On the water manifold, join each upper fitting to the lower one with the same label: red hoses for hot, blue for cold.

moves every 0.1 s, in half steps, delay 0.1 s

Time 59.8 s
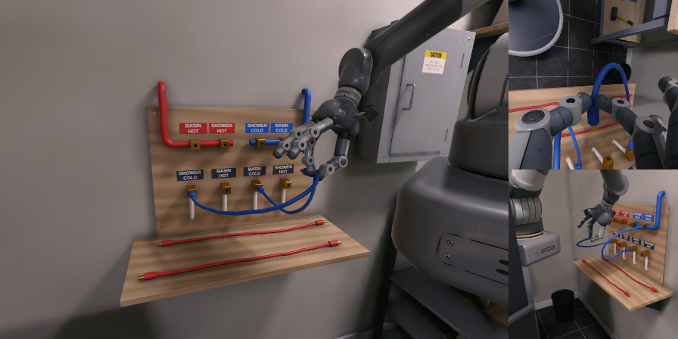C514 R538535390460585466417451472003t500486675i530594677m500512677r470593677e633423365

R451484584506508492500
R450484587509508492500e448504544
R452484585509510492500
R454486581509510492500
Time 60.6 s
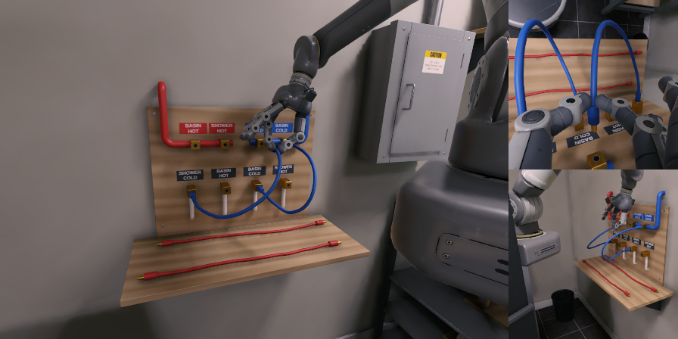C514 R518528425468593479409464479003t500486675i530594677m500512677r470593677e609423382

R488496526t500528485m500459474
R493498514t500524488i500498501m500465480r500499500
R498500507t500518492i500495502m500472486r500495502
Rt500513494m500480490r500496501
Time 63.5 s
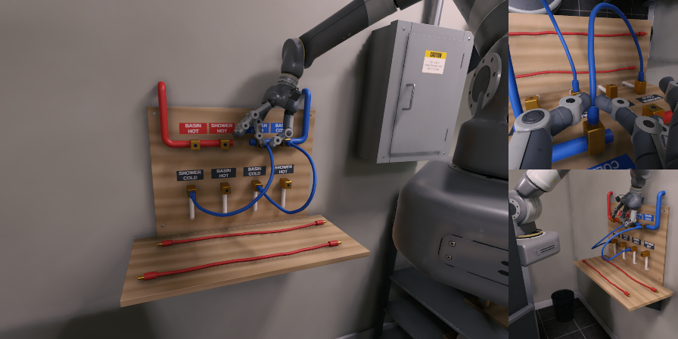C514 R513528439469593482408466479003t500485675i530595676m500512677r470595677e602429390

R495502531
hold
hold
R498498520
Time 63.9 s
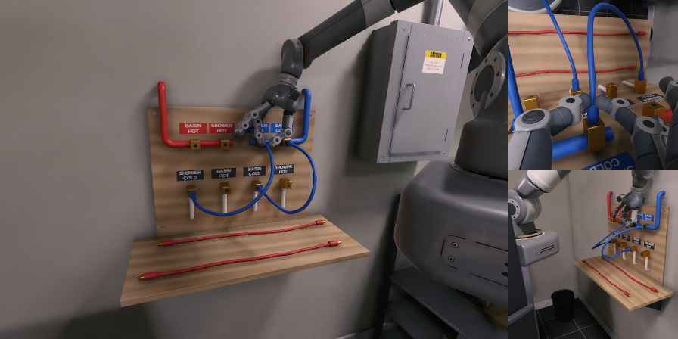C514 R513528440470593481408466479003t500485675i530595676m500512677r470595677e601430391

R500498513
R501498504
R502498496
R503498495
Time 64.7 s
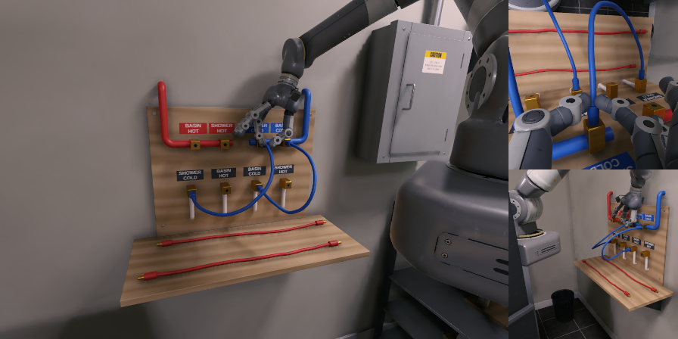C514 R513528440469594483408466479003t500486675i530595676m500512677r470595677e603428389

Rt500522489i500508497m500467481r500508496
Rt500507496i500517491m500488494r500517491
Rt500496500i500522487m500504500r500528482
Rt500494501i500520486m500506501
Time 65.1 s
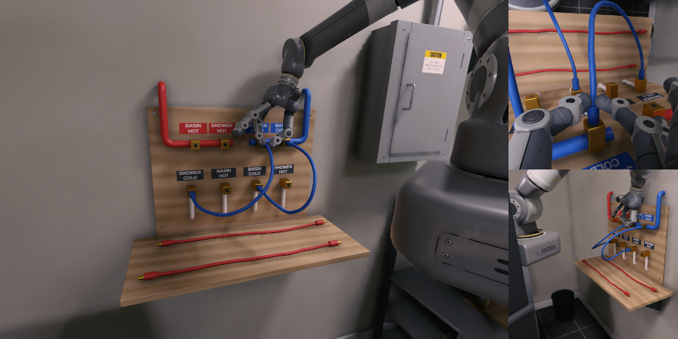C514 R513528440469594483408466479003t500485675i530603673m500512677r470602673e603428389

R502498496t500494501i500514489m500507501r500511492
R503494500t500496501i500508493m500504501r500504496
R506488500t500499500m500501500r500503497
R505482496499496498500e505498496
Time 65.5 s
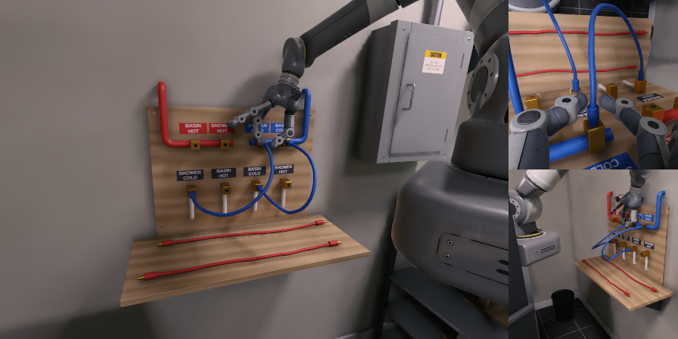C514 R513527439469594483408466479015t500480676i530623658m500519678r470622659e603428389

R501476492500492497500
R491478487505486496500
R480484480506478495500
R465498472506470495500
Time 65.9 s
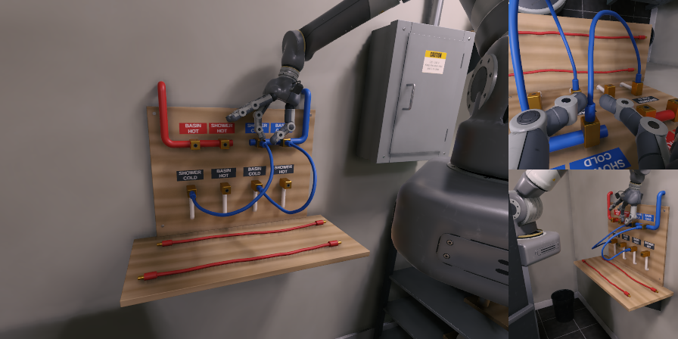C514 R513523438472594483409468473015t500480676i530625657m500518678r470625657e602426387

R453512466508466494500
R445524460509466495500
R441532456510464497500
R440536454510464497500
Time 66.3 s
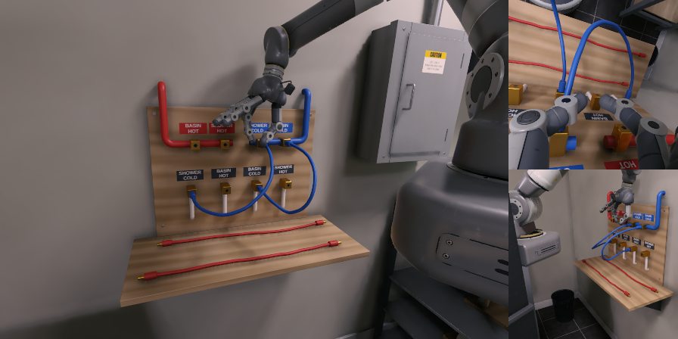C514 R504525430480596482418474450015t500480676i530625657m500518678r470625657e594426389

R436540452509464498500e454518520
R436540452510464499500e452520520
R436540452510464499500e446518514
R436540452510466499500e441518511
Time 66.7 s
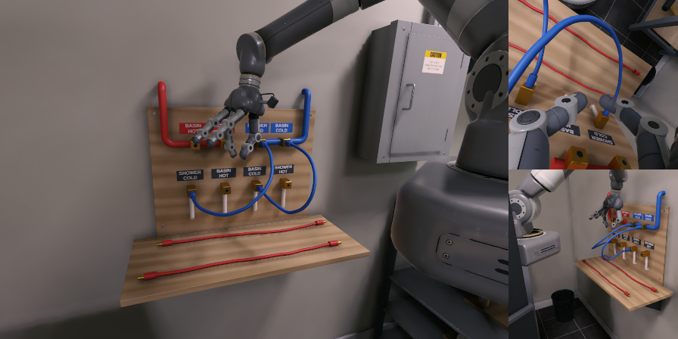C514 R490534420487598485434480427015t500480676i530625657m500518678r470625657e583430393

R436542452510466499500e438522511
R437546454510464499500e438524511
R440552454511464501500e440528509
R443562454510464502500e441532511
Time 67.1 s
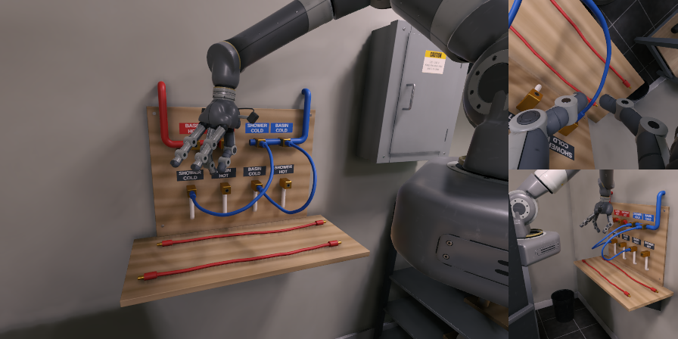C514 R476543410492599489457486411015t500480676i530625657m500518678r470625657e570435396

R446568454508464504500
R447574459510466505500
R447578459510466505500
R447578456510464505500
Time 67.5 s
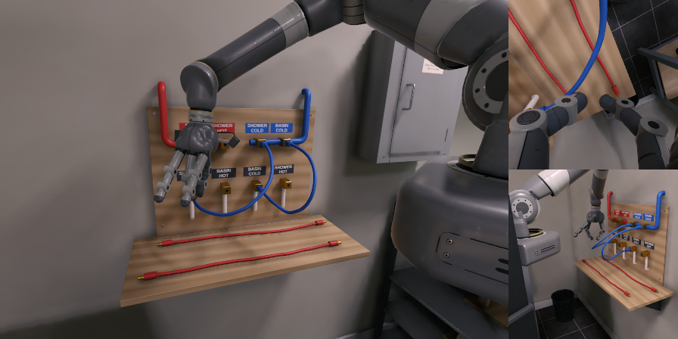C514 R464558400492600494483492402015t500480676i530625657m500518678r470625657e556443398

R447578456509464508500
R448578457509464508500e443552498
R449576459510466505500e444554495
R453566464510470505500
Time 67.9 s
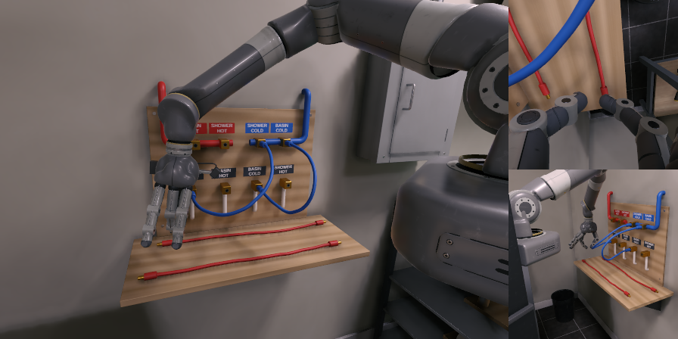C514 R452576391490599498511499401015t500480676i530625657m500518678r470625657e542453397

R463554471507476505500
R475538480504482505500
R487524488503488503500
R493510495
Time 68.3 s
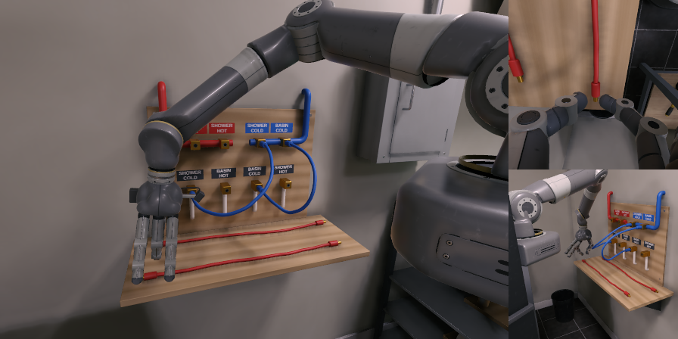C514 R443588384488599501529504405015t500480676i530625657m500518678r470625657e532462395

R497502497
hold
hold
R503508500
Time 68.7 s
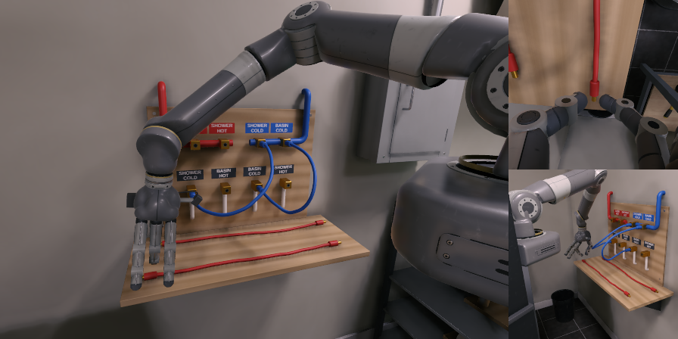C514 R443590383487599501532505405015t500480676i530625657m500518678r470625657e531463395

R504518502
R508532504500498500500
R510542502
R510544502500498500500
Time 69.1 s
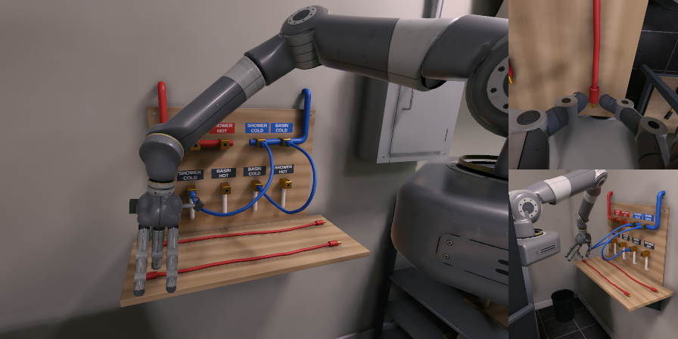C514 R444595384487599501532505405015t500480676i530625657m500518678r470625657e530465395

R504536502
R503526500
R500514500t500504500m500496500
R498510501t500505500
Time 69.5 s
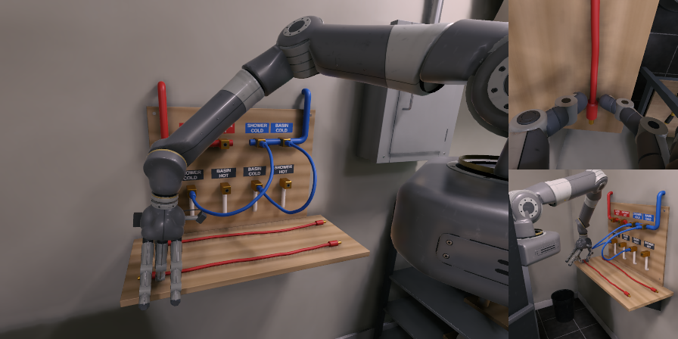C514 R445602384487599501533505406015t500480676i530625657m500518678r470625657e529470396

R498510501t500505500m500496500
Rt500505500m500496500
Rt500505500
Rt500499500m500496501
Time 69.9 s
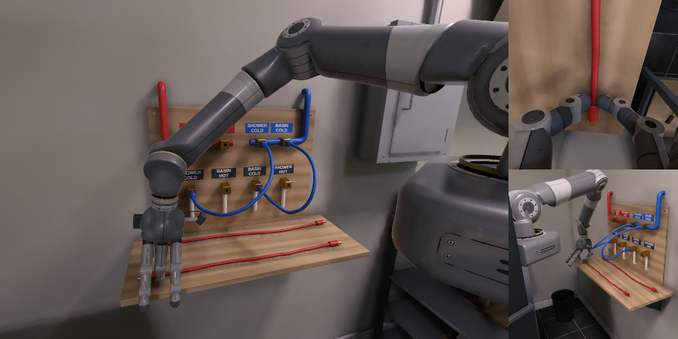C514 R445603384487599501533505406006t500485676i530625657m500515678r470625657e528471396

Rt500506497i500499501m500491497r500499501
Rt500518491i500495505m500474487r500494505
Rt500529484i500493506m500460475r500493506
Rt500532482i500493506m500457471r500492506
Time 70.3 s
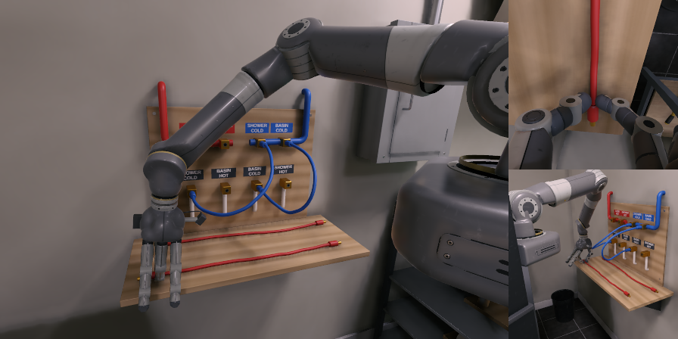C514 R444603384487599501533505406003t500486676i530623659m500513677r470621660e528471396

Rt500531483i500492506m500457472r500492506
Ri500492506r500492506
Ri500492506r500492505
Ri500492505r500492505
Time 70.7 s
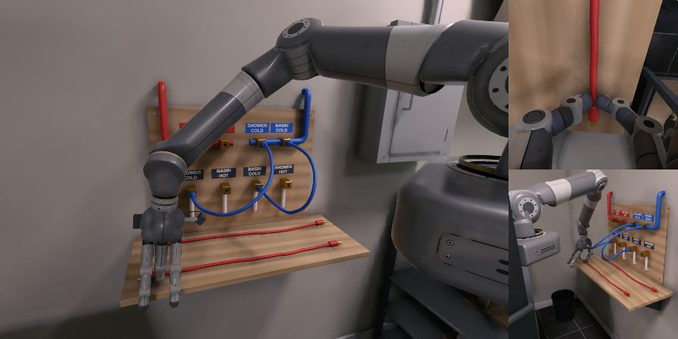C514 R444603384487599501533505406003t500486675i530613667m500513677r470612667e528471396

R500502500i500492505r500492505
R500500500i500494504r500492505
R500490500i500493504r500492505e505498503
R501478502t500529484i500496502m500459474r500493504
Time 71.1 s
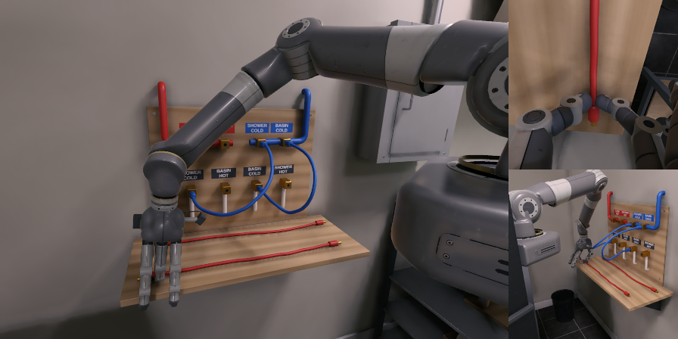C514 R444603384487599501533505406003t500486675i530604672m500513677r470602673e528471396

R502464506500506500500t500524488i500496502m500466481r500494503
R502454512497512500500t500519492i500494503m500473487r500495502
R502446514494518500500t500515494i500495502m500479491
R504438520494522500500i500498501m500479490
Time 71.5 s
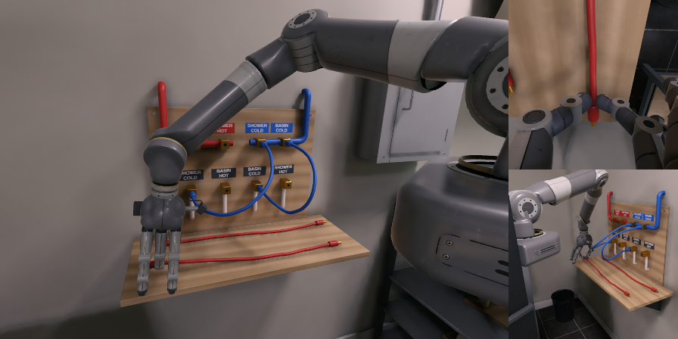C514 R445594386487599500527504404003t500486676i530597676m500513678r470595677e531467396

R506434526493528498500i500499500r500499500
R506434529492534496500i500499500e529472507
R507438533490536498500t500517492i500499500m500476488r500501499
R511440535492536499500t500520490i500499500m500472485
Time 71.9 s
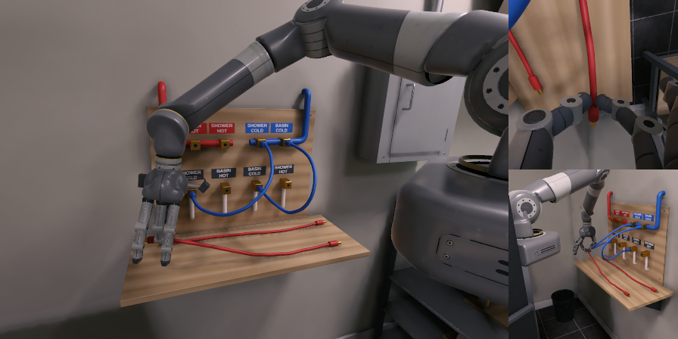C514 R446580391488599498504498400003t500486676i530595676m500513678r470593677e537459397

R519446534492536499500t500523489m500468482
R521450534490536501500t500526487m500464479
R527458538490536501500t500528484m500460475
R534464540491534502500t500528485m500461476
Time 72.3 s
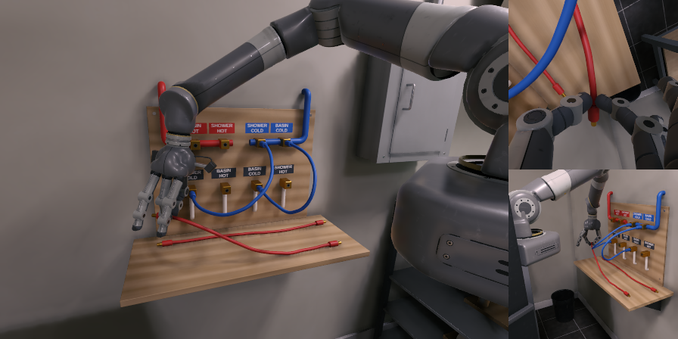C514 R450568399486599494476491403003t500486676i530594676m500513678r470594676e545453399

R536466540493534504500m500460475
R538468539493536504500m500461476r500499501e553482510
R540474534491536502500t500522489i500498501m500468482r500498501
R541482533491536502500t500525487i500499500m500464479r500499501
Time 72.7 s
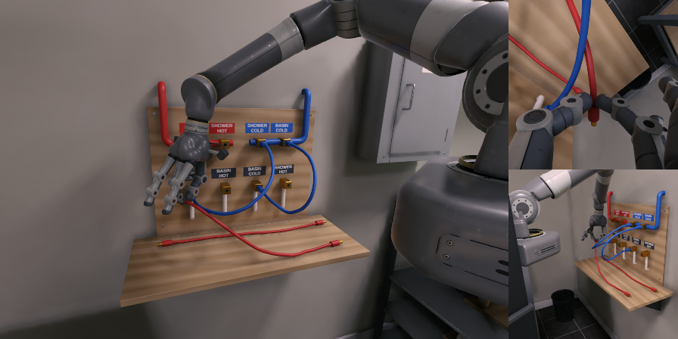C514 R458561407482598493451485414003t500486676i530594676m500513678r470594676e556448400

R542488528493536504500t500528485m500460475
R548496522494536505500t500531482i500501500m500456471r500501500
R550504518494536508500
R551510514494534508500i500501500
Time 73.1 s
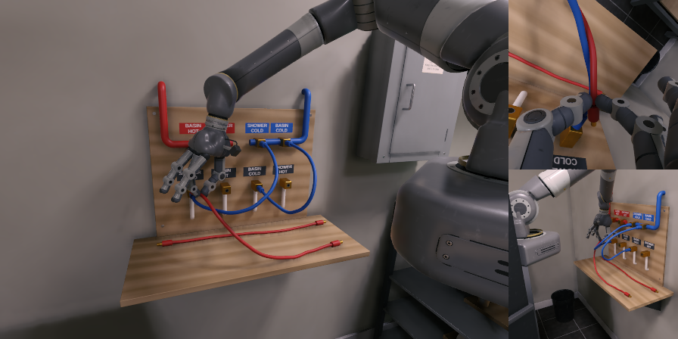C514 R468559413476597494430478432003t500487676i530594677m500513678r470594677e567443401

R553512513495534507500
R553514513494536505500
R552514511494536505500
R549514514495532507500
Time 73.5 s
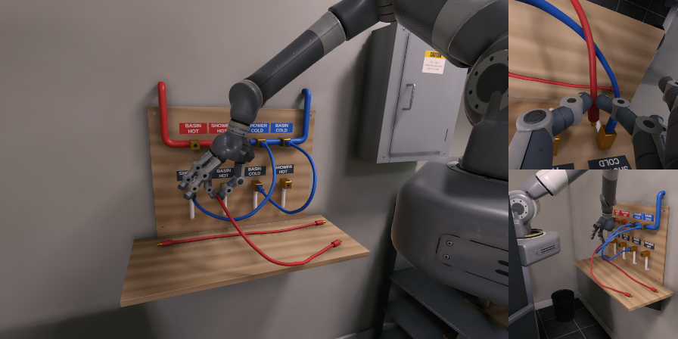C514 R479562416470595497416472454002t500487676i530594677m500513678r470594677e577439400

R541512518497528505500e533490496
R533510517495524504500
R521508516497518503500
R514506517500512503500t500529484m500459474
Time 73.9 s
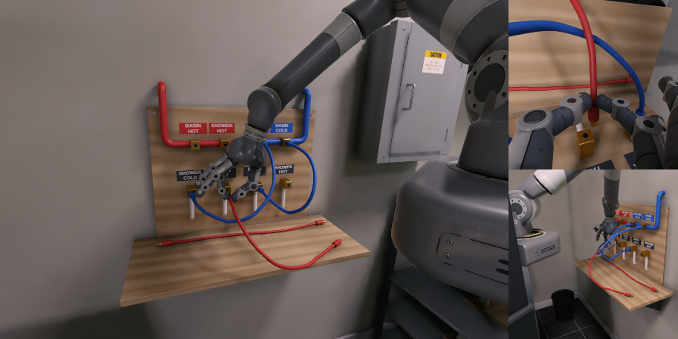C514 R487565420466594501409467473002t500487676i530594677m500513678r470594677e584436398

R506502513500506503500m500458473
R502500509500502500500t500525487i500498500m500464479r500499500
R500500506t500520490i500495502m500471485r500497501
Rt500515493m500479490r500497501
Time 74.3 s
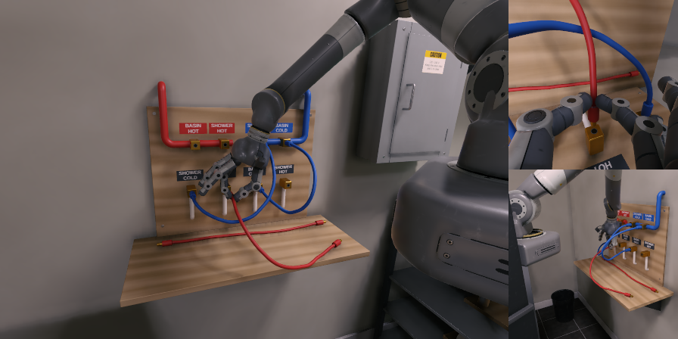C514 R489565422465594502409466477003t500486676i530593677m500513678r470593677e585436398

Ri500499500r500499500
Ri500502499r500501499
Ri500503499
R498498504i500503499r500502499
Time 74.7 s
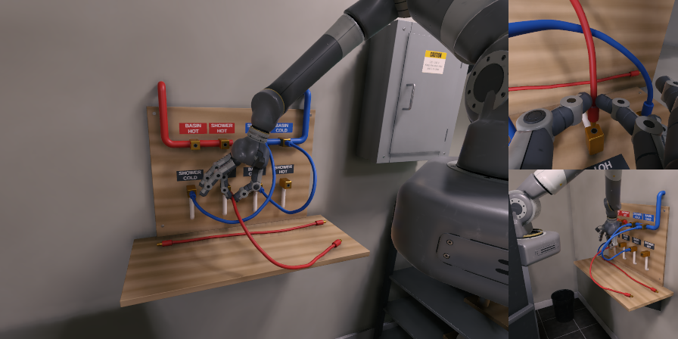C514 R488565423465594502409466477003t500486676i530591677m500513678r470592677e585437398

R498498510i500502499
R497498515501498502500
R496500514r500501500
R496502511
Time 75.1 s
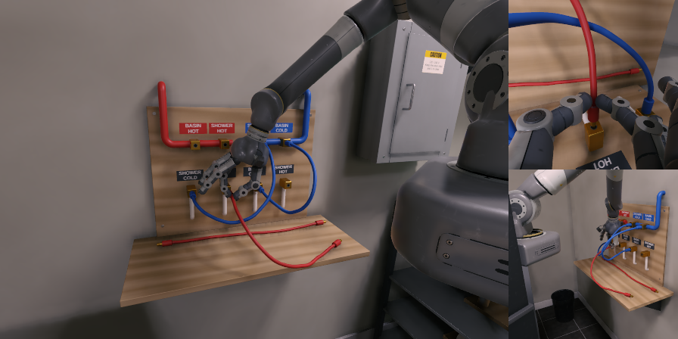C514 R488565425464593502409466476003t500486676i530594676m500513678r470593677e585437399

R495502510
R496504508
R496504508
R496502508
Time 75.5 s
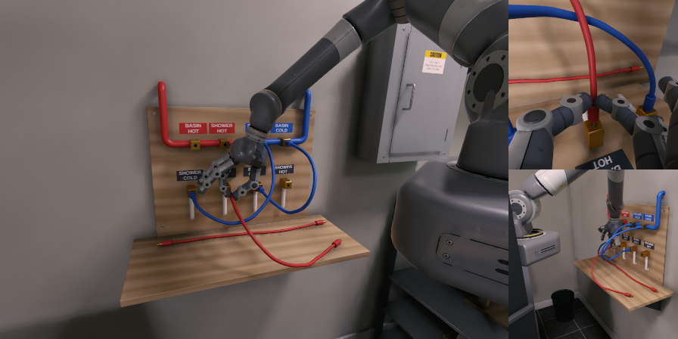C514 R487566427464593502409466476003t500486676i530594676m500513678r470594677e585439400

R498498510
Rt500517492i500501500m500476488
Rt500520491m500472486
Rt500523489m500467482
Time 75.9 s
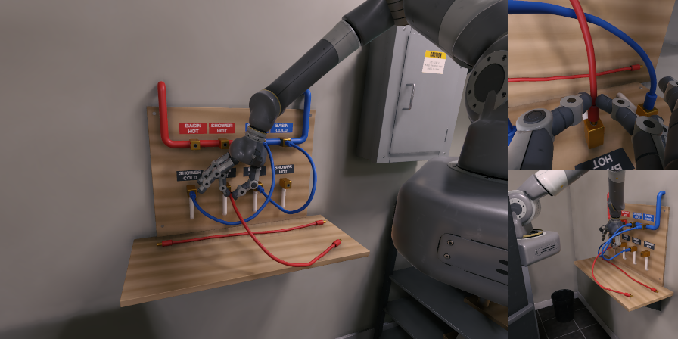C514 R487565428464593502409466476003t500486676i530595676m500513678r470594677e585440401

Rt500525487m500463479
Rt500530483m500458473
R496498511t500531482m500456471
R494498518
R494498524
R494498526
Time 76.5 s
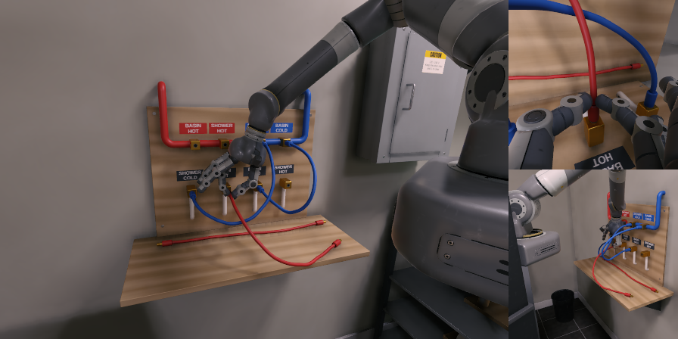C514 R486566429464593502409466476003t500487676i530595676m500513678r470594677e585441401

R493498532503500500500
R493498535
R493500529
R495498528
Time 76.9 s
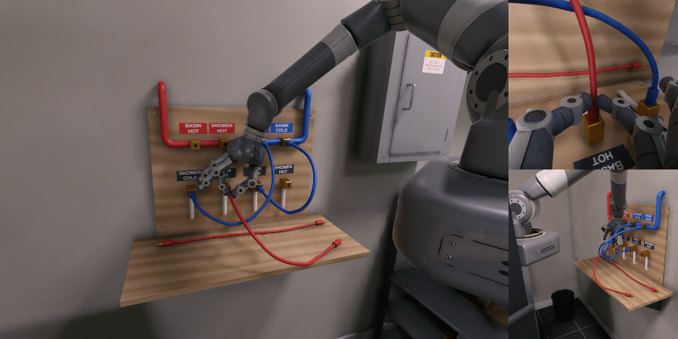C514 R486565431465594501409466476003t500487676i530595676m500513678r470594677e584443402

hold
hold
R497498521
R499498511
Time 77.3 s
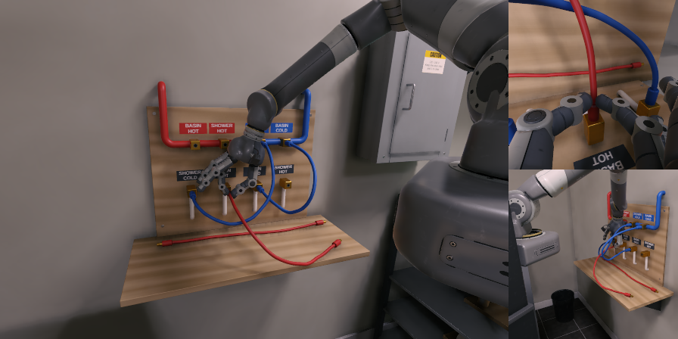C514 R486565431465594501409466476003t500487676i530595676m500513678r470594677e584443402

R501498504
R503498497
R503498495
R502498493
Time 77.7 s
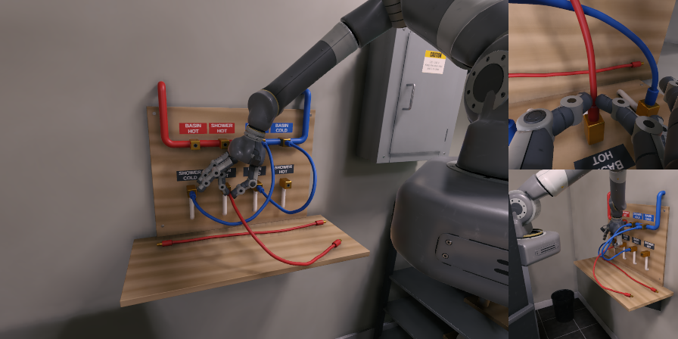C514 R486565430464593502409466476002t500487676i530595676m500513678r470594677e584441401

R502498493
hold
hold
Rt500527485i500502499m500460475r500503498
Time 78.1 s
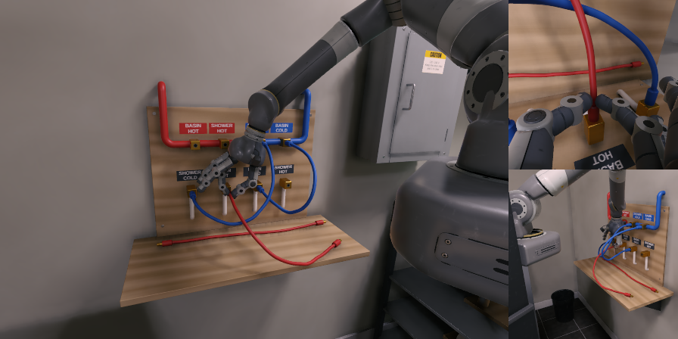C514 R486565430464593503409466476002t500487676i530595676m500513678r470594677e584440401

R502498496t500515493i500514492m500476488r500515492
Rt500499499i500517491m500497498r500521488
Rt500493500i500521487m500505500r500519488
R502500496t500493500i500517487m500506500r500516489
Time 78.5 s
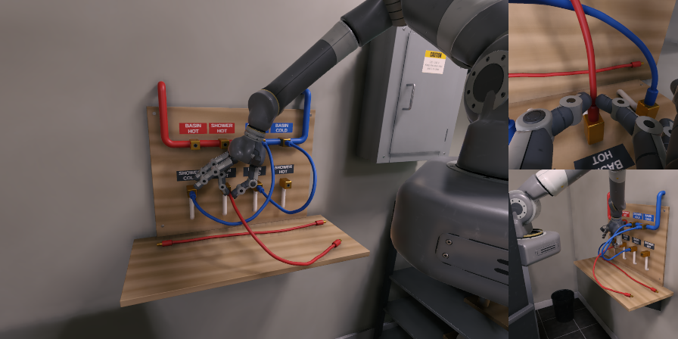C514 R486565430464593503409466476005t500485676i530609669m500514678r470611668e584440401

R502498499t500494500i500512490m500506501r500511491
R503494500t500498500m500502501r500507494
R505488496
R508476491m500499500
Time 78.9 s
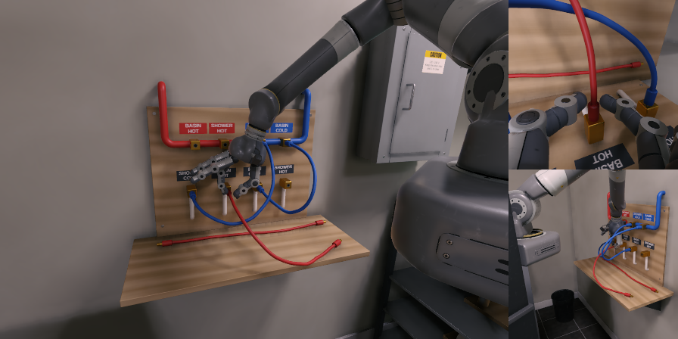C514 R487564430464593503409466476016t500479676i530624658m500519678r470624658e585440401

R510462484500500497500
R512444474500502494500
R511430464501504492500e506444455
R511420454502506487500e500436445
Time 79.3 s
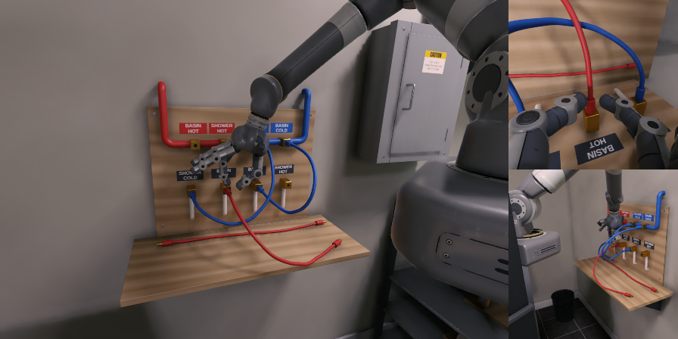C514 R489555425467594503408469477015t500479676i530624657m500518678r470624657e586433396

R513414450501508486500e494432434
R517416449500508484500e494434429
R526424454500510484500e502440428
R543440464500514487500
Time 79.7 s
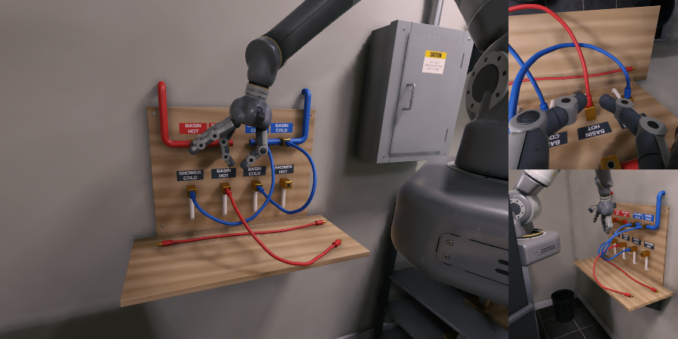C514 R493536414477597507404478482015t500479676i530624657m500518678r470624657e586418381

R560456472499518490500
R582474483496522493500
R597490491496526495500
R605498497496526495500
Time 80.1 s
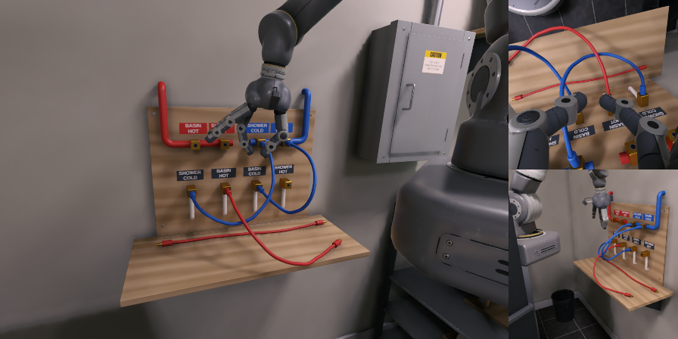C514 R508528409484598509401484497015t500479676i530624657m500518678r470624657e590407365

R608500497498526494500
R608500497498528494500e501470418
R608502497496528495500e471470407
R605502497496528495500e444474406
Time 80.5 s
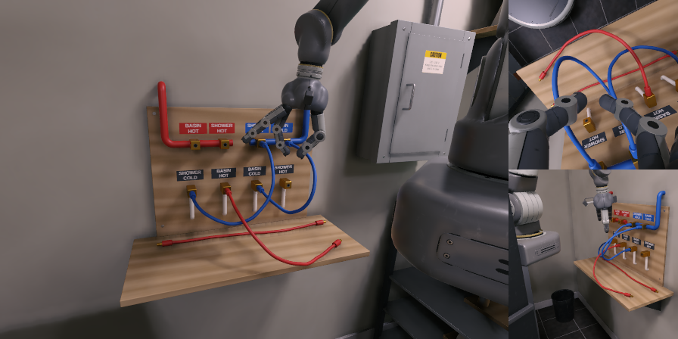C514 R532528408489599510402487517015t500479676i530624657m500518678r470624657e595401348

R608500497498528494500e432480414
R608500497498526494500e437488432
R608500497498526494500e460496456
R608498497498528494500e478498471
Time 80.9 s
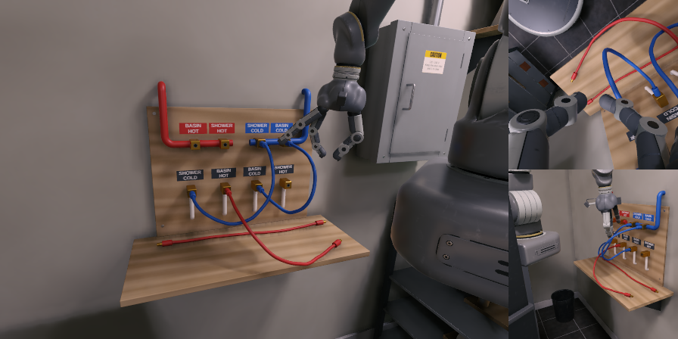C514 R555529408494599510408491537015t500479676i530624657m500518678r470624657e582396329

R605500497498528494500e496498485
R595510498498524494500
R581520502498522494500
R557538509498518494500
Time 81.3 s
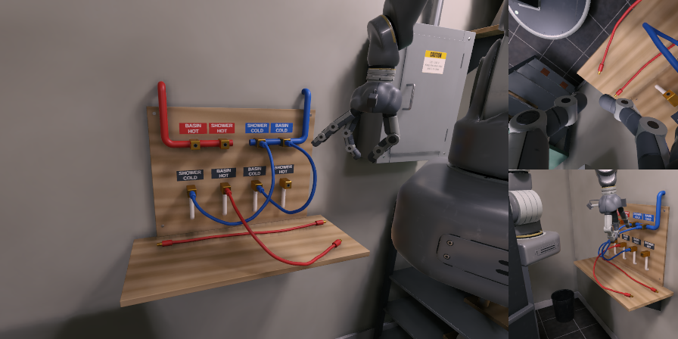C514 R577530407499600510417494555015t500479676i530624657m500518678r470624657e580396326

R530554514498514494500
R503572519498508494500
R480584522499504496500
R467590523499502496500
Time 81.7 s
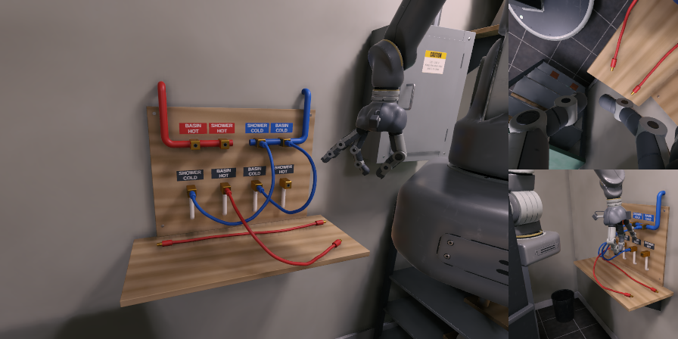C514 R583543410503600507422498563015t500479676i530624657m500518678r470624657e593398340

R464592523499502496500
R461596522499502496500
R461598525499500496500
R460600527499500496500
